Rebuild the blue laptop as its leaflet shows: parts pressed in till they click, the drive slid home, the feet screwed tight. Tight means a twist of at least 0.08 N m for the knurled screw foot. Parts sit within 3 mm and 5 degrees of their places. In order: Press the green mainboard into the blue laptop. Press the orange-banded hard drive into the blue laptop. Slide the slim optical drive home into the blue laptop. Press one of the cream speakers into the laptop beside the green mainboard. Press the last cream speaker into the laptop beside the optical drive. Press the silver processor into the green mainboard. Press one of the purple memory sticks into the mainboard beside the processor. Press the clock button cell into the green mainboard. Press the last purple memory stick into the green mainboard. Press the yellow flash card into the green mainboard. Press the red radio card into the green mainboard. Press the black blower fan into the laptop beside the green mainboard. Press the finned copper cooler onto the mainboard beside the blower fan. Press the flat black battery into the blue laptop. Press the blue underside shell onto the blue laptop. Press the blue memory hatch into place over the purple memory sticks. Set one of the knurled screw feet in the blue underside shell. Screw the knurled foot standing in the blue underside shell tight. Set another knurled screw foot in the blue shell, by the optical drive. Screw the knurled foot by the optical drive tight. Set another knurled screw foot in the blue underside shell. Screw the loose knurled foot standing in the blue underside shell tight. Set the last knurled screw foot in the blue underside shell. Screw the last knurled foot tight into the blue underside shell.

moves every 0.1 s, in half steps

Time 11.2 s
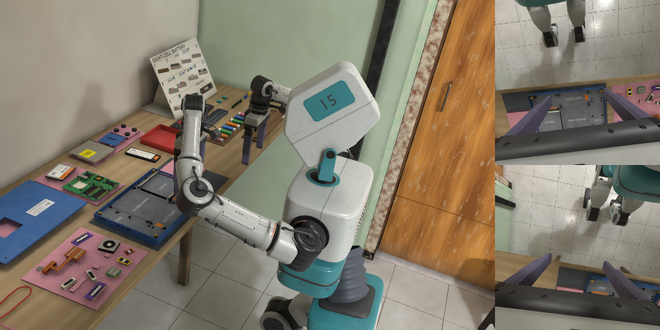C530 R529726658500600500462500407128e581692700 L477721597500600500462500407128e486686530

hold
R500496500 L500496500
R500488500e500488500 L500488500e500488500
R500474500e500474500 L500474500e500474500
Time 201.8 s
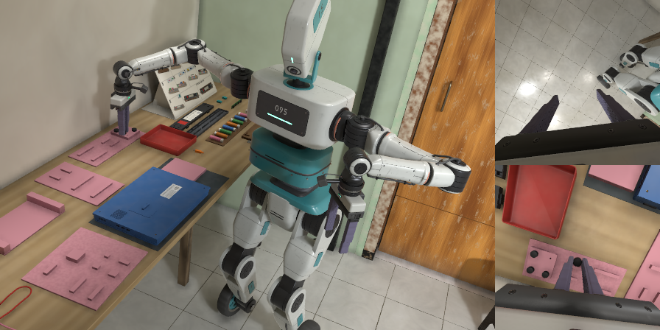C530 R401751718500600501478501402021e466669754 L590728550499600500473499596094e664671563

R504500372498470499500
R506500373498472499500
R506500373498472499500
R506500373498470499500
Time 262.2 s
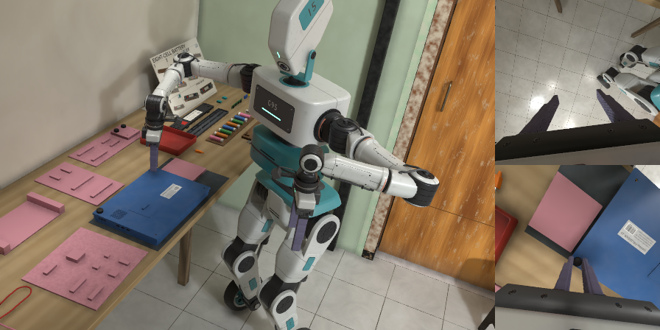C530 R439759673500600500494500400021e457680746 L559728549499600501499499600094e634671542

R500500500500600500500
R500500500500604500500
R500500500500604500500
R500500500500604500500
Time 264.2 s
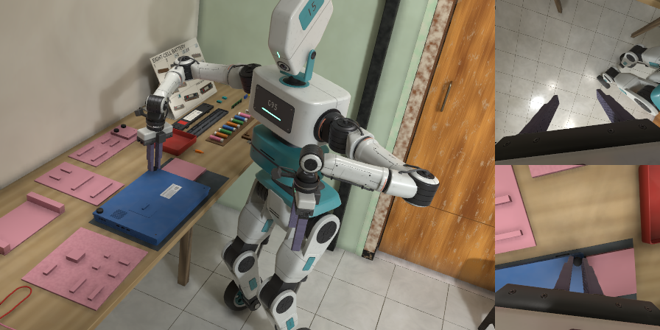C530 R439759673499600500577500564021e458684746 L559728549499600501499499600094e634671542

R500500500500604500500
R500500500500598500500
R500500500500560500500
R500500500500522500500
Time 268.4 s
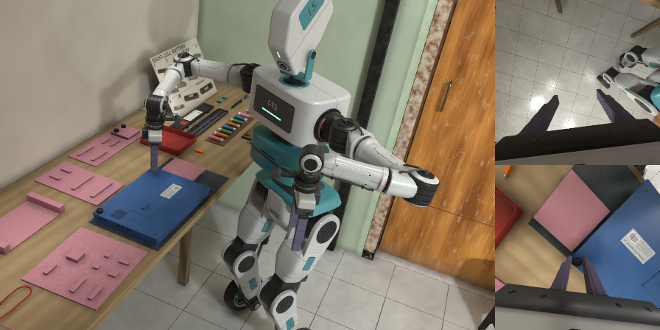C530 R439759673500600499518499402029e457680746 L559728549499600501499499600094e634671542

hold
hold
hold
hold
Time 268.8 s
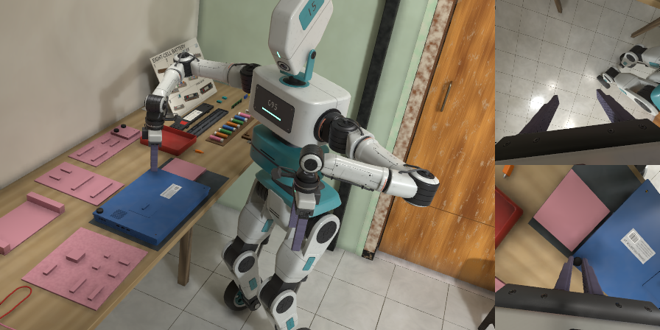C530 R439759673500600499518499402021e457680746 L559728549499600501499499600094e634671542

R500500500500508500500
R500500500500544500500
R500500500500582500500
R500500500500600500500
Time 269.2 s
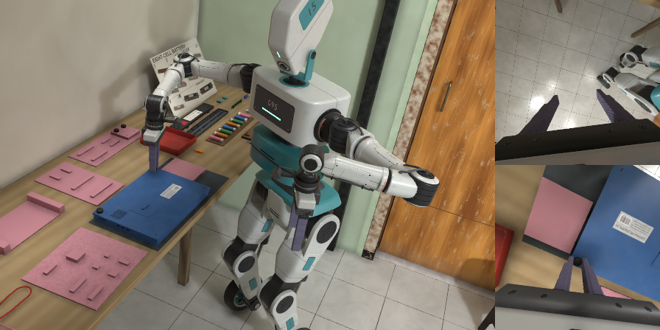C530 R439759673500600499476499403021e457681746 L559728549499600501499499600094e634671542

R500500500500604500500
R500500500500604500500
R500500500501604498500e499498498
R500500500501606498500
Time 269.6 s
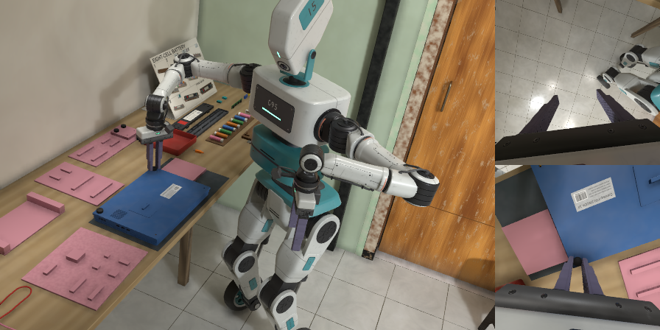C530 R439759673500600499414500449021e457681746 L559728549499600501499499600094e634671542

R500500500501606498500
R500500500500604500500
R500500500500604500500
R500500500501604498500
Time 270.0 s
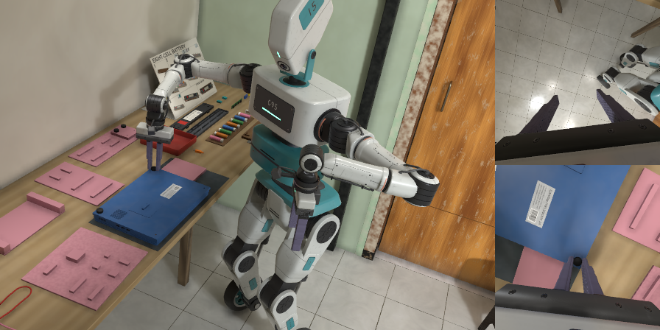C530 R439759673500600499403500526021e457682746 L559728549499600501499499600094e634671542

R500500500501604498500
R500500500500604500500e499498498
R500500500500604500500
R500500500500606500500
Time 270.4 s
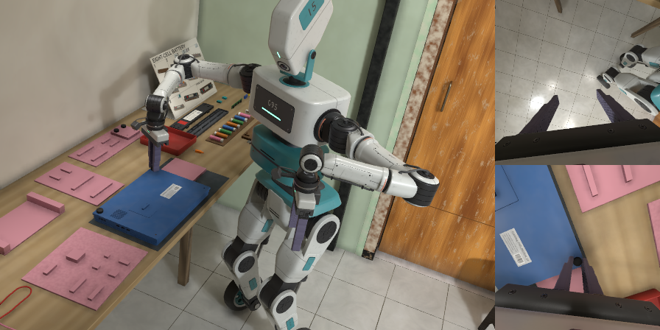C530 R439759673500600500450500587021e457682746 L559728549499600501499499600094e634671542

R500500500500606500500
R500500500500604500500
R500500500500604500500
R500500500500604500500e499494502
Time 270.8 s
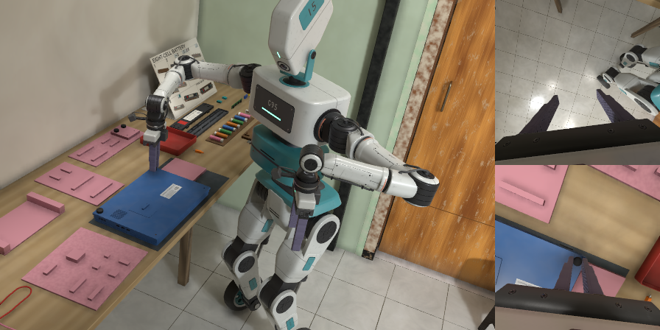C530 R439759673500600500527500596021e458683746 L559728549499600501499499600094e634671542

R500500500500604500500
R500500500500606500500
R500500500500606500500
R500500500501606498500
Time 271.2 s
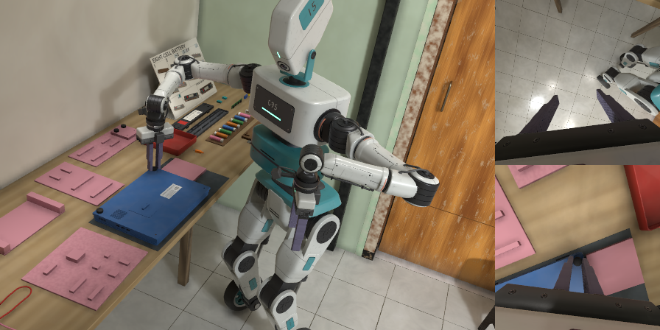C530 R439759673499600500587501549022e457683746 L559728549499600501499499600094e634671542

R500500500501598498500
R500500500500562500500
hold
R499500502500506500500
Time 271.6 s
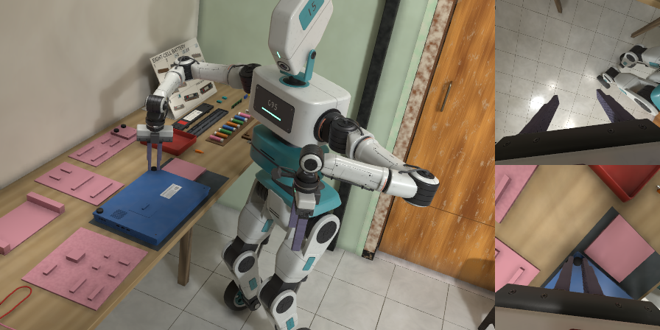C530 R439759673500600500599500515021e458684746 L559728549499600501499499600094e634671542

hold
hold
R500500500500502500514
R500500500500500500508
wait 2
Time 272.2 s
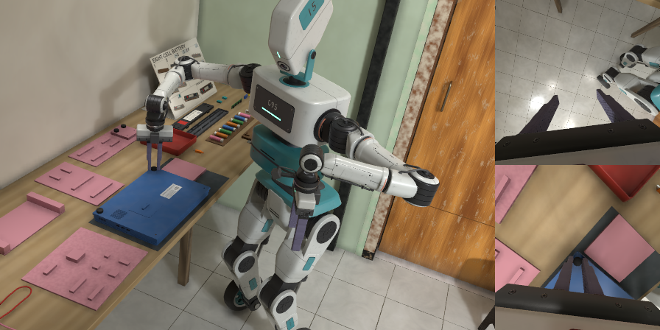C530 R439759673500600500599500514029e458684746 L559728549499600501499499600094e634671542

hold
hold
R500500500500494500500
R500500500500454500500
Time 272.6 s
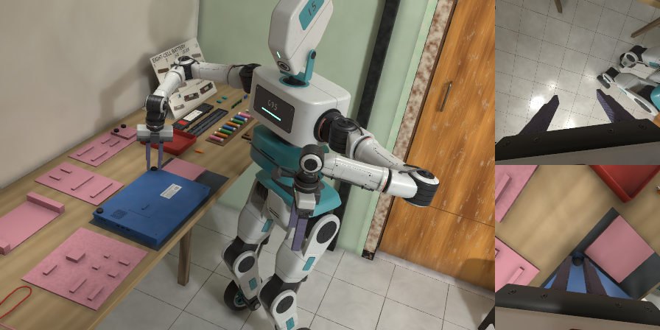C530 R439759673500600500598500520029e458684746 L559728549499600501499499600094e634671542

R500500500500412500500
R500500500500394500500
R500500500500390500500e498492499
R500500500499390502500
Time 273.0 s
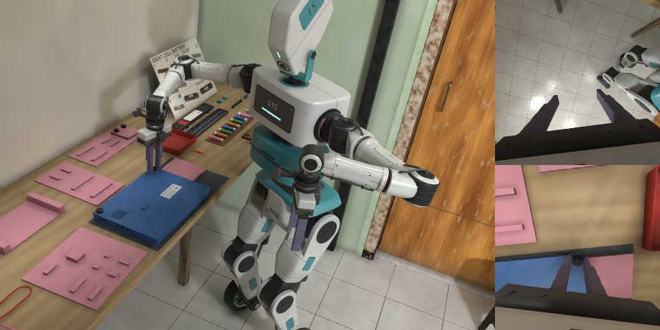C530 R439759673500600500554500584029e457683746 L559728549499600501499499600094e634671542

R500498500499390502500
R500500500500390500500
R500500500500392500500
R500500500500402500500
